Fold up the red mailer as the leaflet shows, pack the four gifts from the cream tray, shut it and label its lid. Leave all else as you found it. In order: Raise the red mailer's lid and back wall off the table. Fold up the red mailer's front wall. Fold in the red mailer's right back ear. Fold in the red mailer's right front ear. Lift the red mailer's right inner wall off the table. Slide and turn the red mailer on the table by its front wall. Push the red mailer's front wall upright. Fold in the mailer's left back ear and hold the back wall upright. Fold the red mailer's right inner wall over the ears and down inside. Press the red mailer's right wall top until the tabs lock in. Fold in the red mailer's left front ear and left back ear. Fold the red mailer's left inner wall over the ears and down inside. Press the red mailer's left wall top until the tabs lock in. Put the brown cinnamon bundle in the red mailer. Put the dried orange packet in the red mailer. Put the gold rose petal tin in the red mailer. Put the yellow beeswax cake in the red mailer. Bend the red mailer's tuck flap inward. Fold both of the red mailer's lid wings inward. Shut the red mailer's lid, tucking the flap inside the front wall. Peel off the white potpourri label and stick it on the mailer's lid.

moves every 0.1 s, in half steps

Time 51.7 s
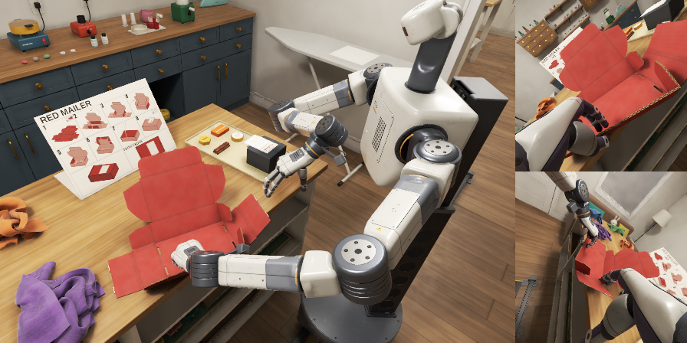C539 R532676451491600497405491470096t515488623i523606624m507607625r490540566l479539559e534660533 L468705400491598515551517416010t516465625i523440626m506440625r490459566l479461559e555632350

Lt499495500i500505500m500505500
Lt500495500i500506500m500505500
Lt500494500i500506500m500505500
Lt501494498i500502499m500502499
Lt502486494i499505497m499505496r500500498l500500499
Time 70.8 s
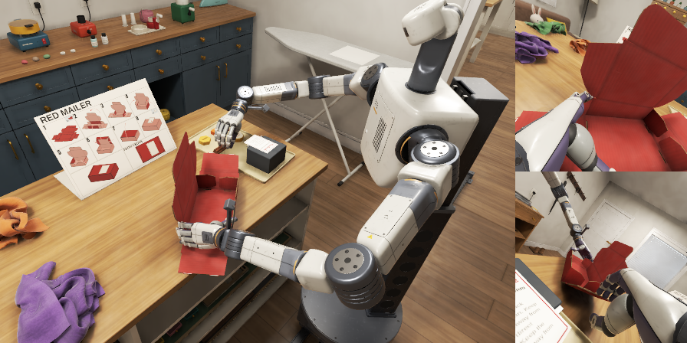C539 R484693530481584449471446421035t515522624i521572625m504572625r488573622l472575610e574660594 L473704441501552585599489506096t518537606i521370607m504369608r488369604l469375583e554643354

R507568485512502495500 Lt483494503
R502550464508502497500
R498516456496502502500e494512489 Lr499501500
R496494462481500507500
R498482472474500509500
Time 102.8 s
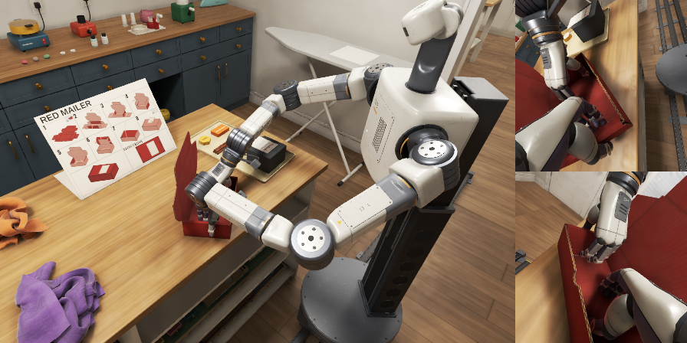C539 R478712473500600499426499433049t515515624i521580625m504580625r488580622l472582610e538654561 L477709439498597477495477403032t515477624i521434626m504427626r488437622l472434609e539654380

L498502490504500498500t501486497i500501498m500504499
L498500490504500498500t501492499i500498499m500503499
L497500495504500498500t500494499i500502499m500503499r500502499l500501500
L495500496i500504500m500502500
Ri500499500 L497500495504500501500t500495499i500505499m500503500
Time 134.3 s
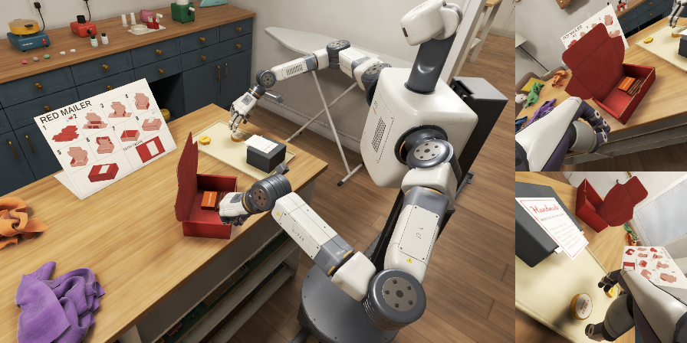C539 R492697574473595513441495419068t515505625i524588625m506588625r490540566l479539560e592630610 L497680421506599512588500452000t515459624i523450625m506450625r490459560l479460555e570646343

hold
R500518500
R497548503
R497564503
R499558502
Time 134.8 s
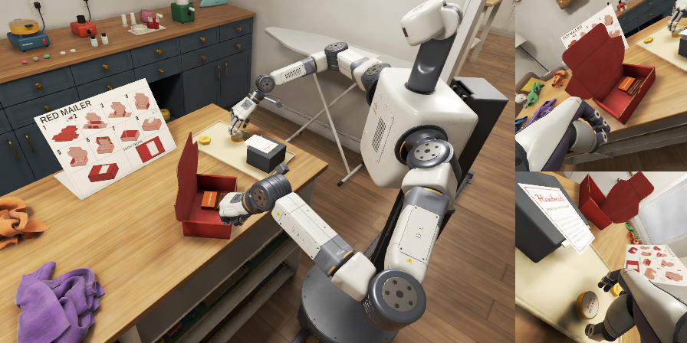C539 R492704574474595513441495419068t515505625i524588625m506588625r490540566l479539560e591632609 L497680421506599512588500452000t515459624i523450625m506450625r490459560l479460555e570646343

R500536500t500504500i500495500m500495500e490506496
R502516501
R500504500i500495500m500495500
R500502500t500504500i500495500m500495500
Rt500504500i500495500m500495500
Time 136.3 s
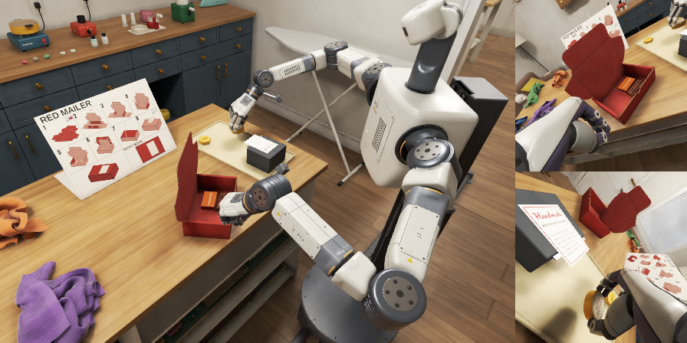C539 R491695567472595511449495414048t515514624i524578625m506575625r490540563l479540556e589631609 L497680421506599512588500452000t515459624i523450625m506450625r490459560l479460555e570646343

R477474392500478500500r500500497l500500498
R478480385498478499500t501512499r500500497l500500498e436518476
R478480385498478499500e431514472
R478484385500480500500r500501497l500501498e428514467
R478492385500484500500e428518461
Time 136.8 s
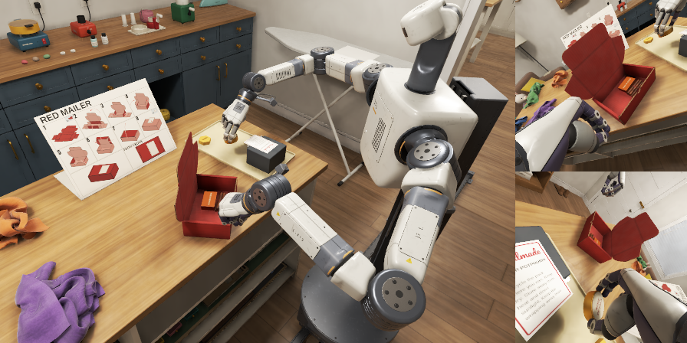C539 R485690540471595506466495406047t514513624i524577626m506575625r490540559l479540553e573635603 L497680421506599512588500452000t515459624i523450625m506450625r490459560l479460555e570646343

R478496382500486500500e427520455
R478500382500488500500t502513499r499501499l500501499e427522450
R478500382499488502500e427518444
R476500384499488502500e426514438
R476500384500488500500r500501499l500501499
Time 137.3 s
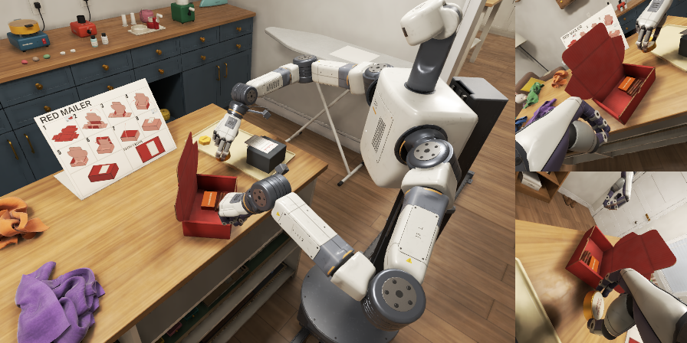C539 R479689510470595502477495403047t515514625i524577626m506575625r490541557l478542552e555640590 L497680421506599512588500452000t515459624i523450625m506450625r490459560l479460555e570646343

R478500385500488500500
R478502382500488500500
R478500382499488502500
R476500384499490502500e441504412
R476500384499490502500
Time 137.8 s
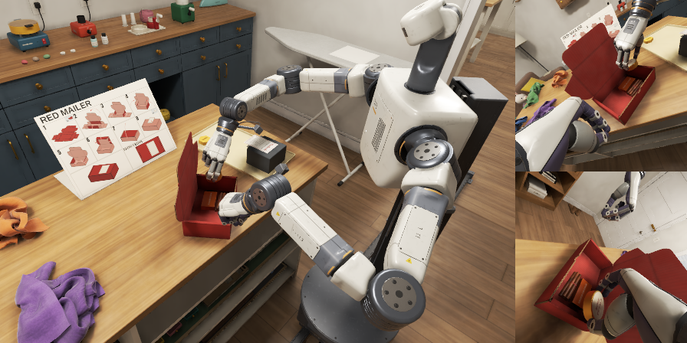C539 R473690482470596499486495401047t515514625i524577626m506575625r490542556l478542551e539643570 L497680421506599512588500452000t515459624i523450625m506450625r490459560l479460555e570646343

R476500384500488500500
R481504388500488500500
R482516402499490502500
R486538422499492502500
R491568455
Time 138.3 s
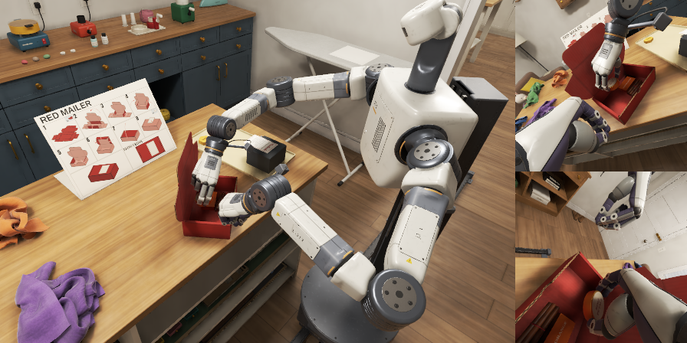C539 R469692458471596497494495400047t515514625i524577626m506575625r490542556l478542551e530645547 L497680421506599512588500452000t515459624i523450625m506450625r490459560l479460555e570646343

R496588480e503538466
R498582499
R500562503t501509499i499494499m500496499r500501500
R502532501t500503500i500498500m500499500
R500512500502500501500t500499500i500501500m500501500r500499500
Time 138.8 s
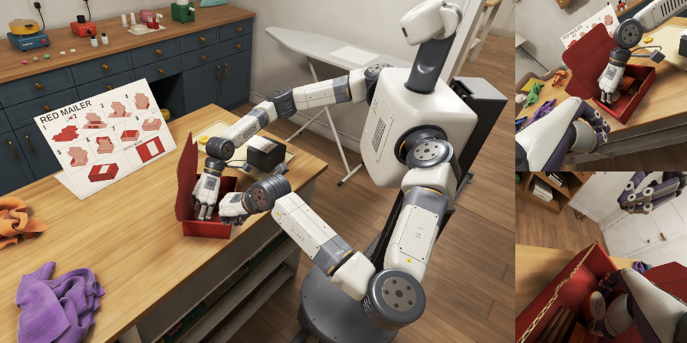C539 R468709453470595496496494400048t515513625i525577626m506575625r490543556l478542551e532653542 L497680421506599512588500452000t515459624i523450625m506450625r490459560l479460555e570646343

Rt500497500i500504500m500504500r500499500
Rt500495500i500506500m500506501
Rt500494500i499508500m500511501r500499504l501498502
Ri499505500m500510501l501497504
Rt500498500m500505500r500499507l500498504
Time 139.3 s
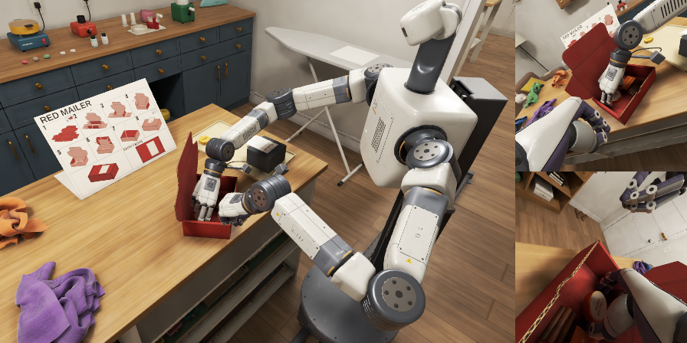C539 R468710454470595497496495400063t515507625i524585626m506585626r490541559l479540553e532653542 L497680421506599512588500452000t515459624i523450625m506450625r490459560l479460555e570646343

Rt500501500
R500498500t500502500m500498500r500500504l500500502
Rt500502500m500499500r500500502
Rr500500502l500500502
Rr500500502l500500502
hold
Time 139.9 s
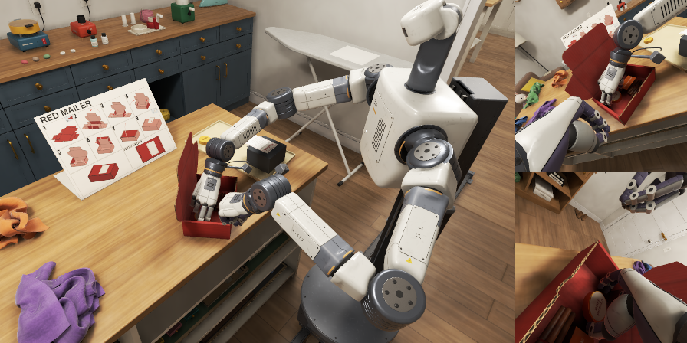C539 R468710454470595497496495400062t515508625i524585626m506585626r490540566l478540557e531653542 L497680421506599512588500452000t515459624i523450625m506450625r490459560l479460555e570646343

R500478500l501500502
R500436500
R501408508t500502500m500498500l501499501
R502410525498502499500t501506500i500498500m500496499r500500498l500500499e493454536
R505438552498508496500t500501500i500500499m500499500r499500500l500500501
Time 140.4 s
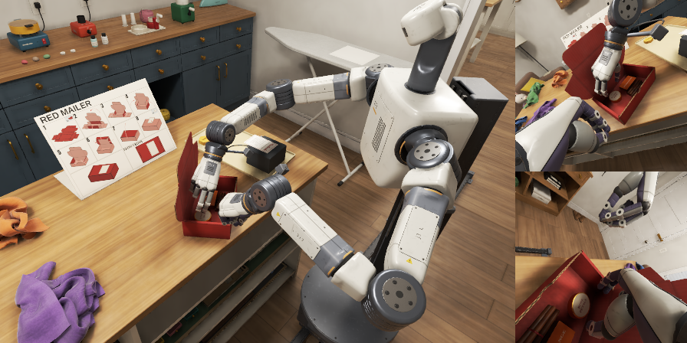C539 R468694457470595496495495400057t515511625i524584626m506583625r490540565l479539558e530646546 L497680421506599512588500452000t515459624i523450625m506450625r490459560l479460555e570646343

R507466577498514496500t500505500i500497500m500497500r500500499l500500499
R508488597500516494500t500498500i500499500m500501500r500500501l500500501
R507496607498518493500m500501500
R509500611498518493500i500501500e540496585
R511500613497518495500e544490586
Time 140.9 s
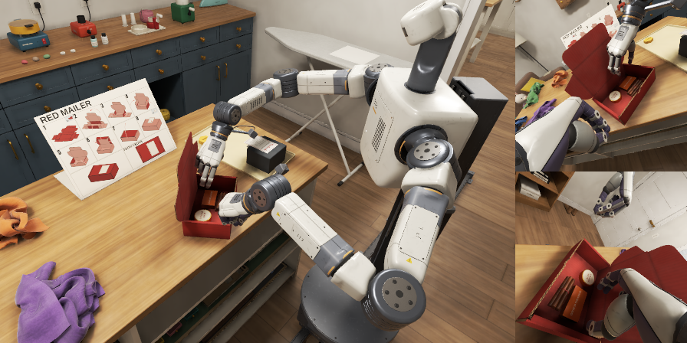C539 R470691479474597499482494402058t515510625i524583625m506583625r490540566l479539559e537644566 L497680421506599512588500452000t515459624i523450625m506450625r490459560l479460555e570646343

R511500613498518496500
R511500613500518494500
R509500611498518493500
R508500613498518493500
R505504610500516494500
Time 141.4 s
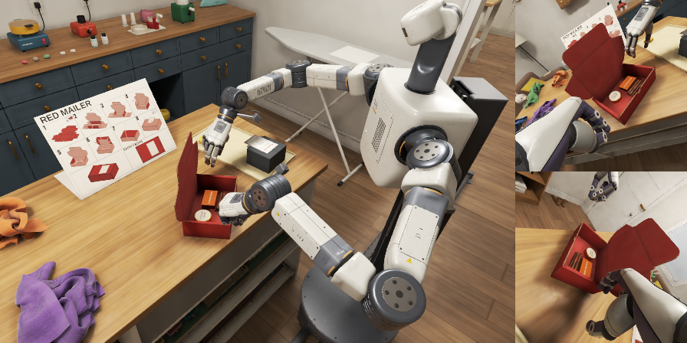C539 R473691509479598501465493406059t515510625i524584625m506584625r490540566l478539559e549642584 L497680421506599512588500452000t515459624i523450625m506450625r490459560l479460555e570646343

R498504609500516494500e544486547
R486508607500516494500
R475510605498516496500
R468514604498514496500
R461514606498514496500
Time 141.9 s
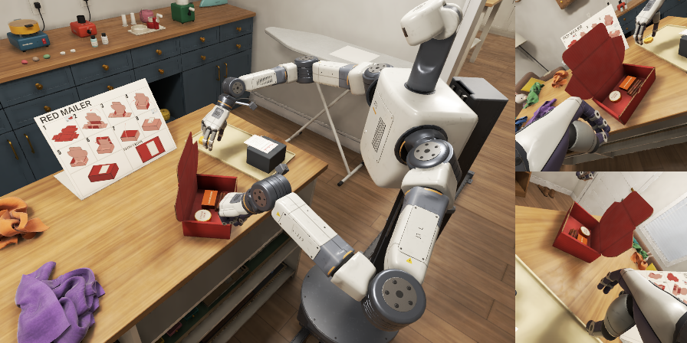C539 R468693536483599502453494412059t515510625i524584625m506584625r490540566l478539559e558640592 L497680421506599512588500452000t515459624i523450625m506450625r490459560l479460555e570646343

R461516606498512496500
R460516603500512497500
R461516606500514497500e492502493
R460514603500514497500e482498487
R469510584500510497500
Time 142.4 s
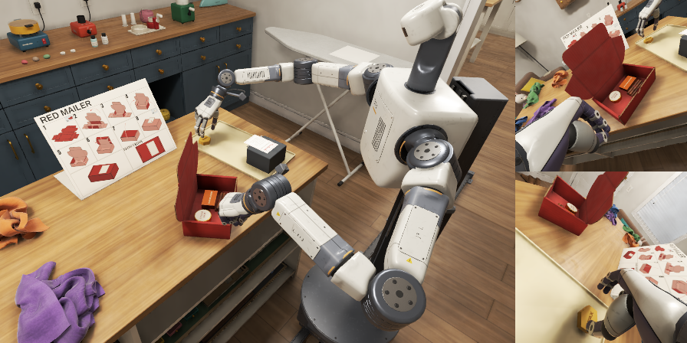C539 R459697562486599502443494418059t515510625i524584625m506584625r490540566l478539559e557641591 L497680421506599512588500452000t515459624i523450625m506450625r490459560l479460555e570646343

R484506542
R496502510501502498500
hold
hold
R497532500500502500500
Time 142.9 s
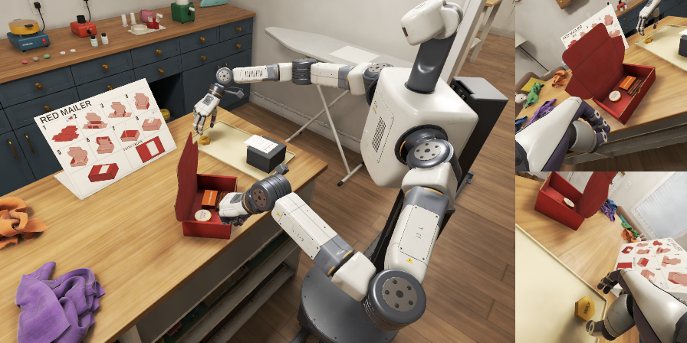C539 R458697565487599503442495419059t515510625i524584625m506584625r490540566l478539559e556641590 L497680421506599512588500452000t515459624i523450625m506450625r490459560l479460555e570646343

R496560505500504500500
R497568503
R497548500t500505500i500495500m500495500
R498524499
R501512498i500495500m500495500
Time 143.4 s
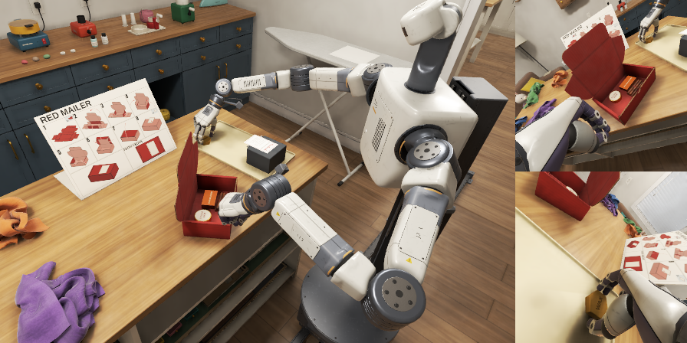C539 R457709565487599503441495420051t515514625i524580625m506580625r490540566l478539559e554647587 L497680421506599512588500452000t515459624i523450625m506450625r490459560l479460555e570646343

Rt500504500i500495500m500495500
Rt500504500i500495500m500495500
Rt500504500i500495500m500495500
Rt500504500i500495500m500495500
Rt500501500i500499500m500499500
Rt500506499i500498499m500498499r500500499l500500499
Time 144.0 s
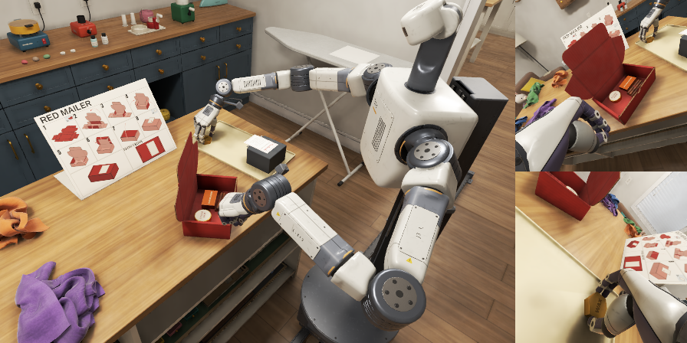C539 R457709565487599503441495420043t515516625i524574626m506574626r490540566l478539559e555647587 L497680421506599512588500452000t515459624i523450625m506450625r490459560l479460555e570646343

Rt501511498i500496499m500496498r500500497l500500497
R501478498500498500500t501513498i499495499m500495498l501500497
R501436496500494500500r500500497
R511414481500490500500i499493499m500494499r500500497l501501498e509460523
R527426454500488500500l501501498e516464527
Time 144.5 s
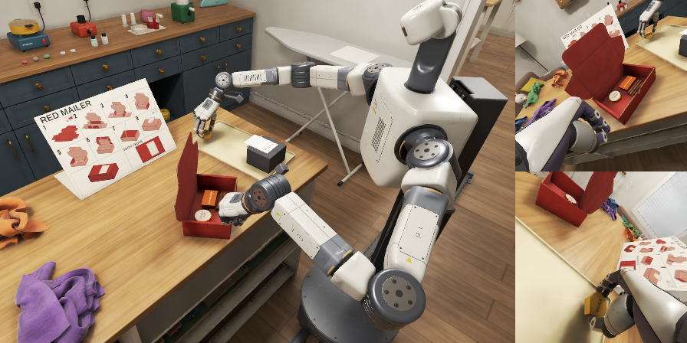C539 R458700564487599503444495418041t515518624i523574625m506574625r490540562l479540556e555643589 L497680421506599512588500452000t515459624i523450625m506450625r490459560l479460555e570646343

R543454429500486500500t500512498r500500497l500500498
R552472413500484500500r500500497l500500498
R559480405500484500500
R560482401498484499500r500501497l500501498
R557484401498484499500
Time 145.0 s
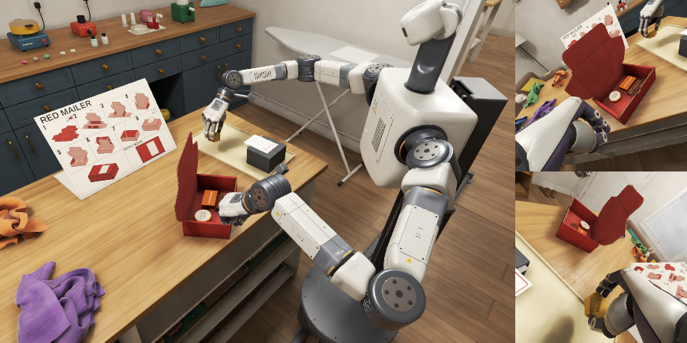C539 R469692546486599502453495412041t515518624i524574625m506574625r490540559l479540553e561640595 L497680421506599512588500452000t515459624i523450625m506450625r490459560l479460555e570646343

R551486396498484499500e494494498
R539490394500486500500t501512498r499501499l500501499e484496488
R523494388500488500500e467502474
R513498384498488499500e455510461
R506500383498488499500m500494498r500501499e449508453
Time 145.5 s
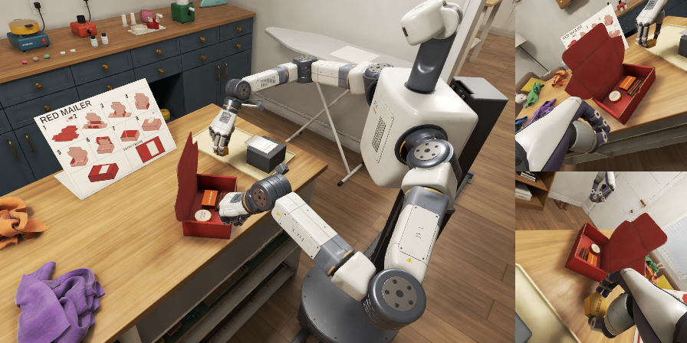C539 R479689519486599500464495407041t515518624i524574625m506574625r490542557l478542551e555640590 L497680421506599512588500452000t515459624i523450625m506450625r490459560l479460555e570646343

R505500385500490500500e450510448
R506500383499490502500e448506444
R508502385500490500500
R506500386500490500500
R506500386500490500500
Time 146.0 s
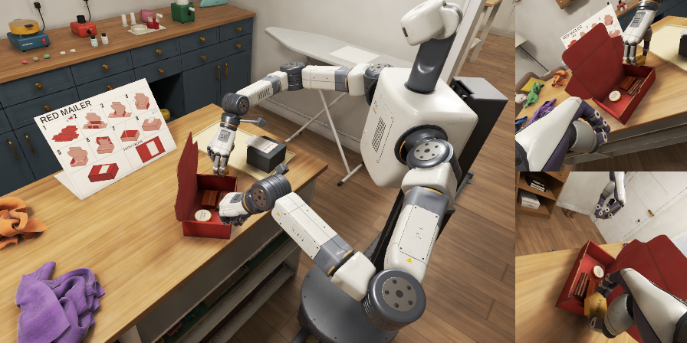C539 R480690488487599499474495404041t515518624i524574625m506574625r490542556l478542551e542642575 L497680421506599512588500452000t515459624i523450625m506450625r490459560l479460555e570646343

R506500386499490502500
R506500383499490502500
R506500383500490500500e459500414
R507510395500490500500e466502417
R507530413500492500500e478510431
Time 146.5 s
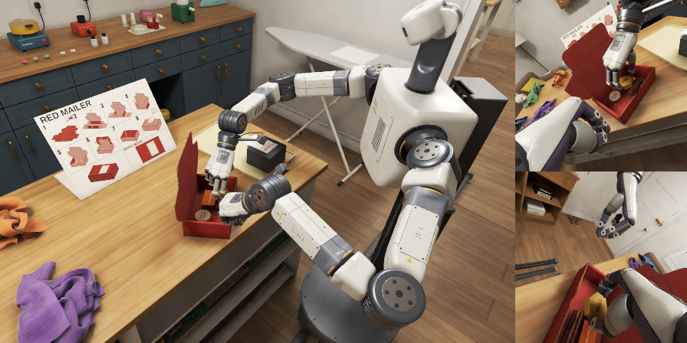C539 R482690460487599497482495402041t515518624i524574625m506574625r490542556l478542551e532643555 L497680421506599512588500452000t515459624i523450625m506450625r490459560l479460555e570646343

R505556443
R502582473499498502500
R500586494
R500574500
R499542502t501506499i500497499m500497499
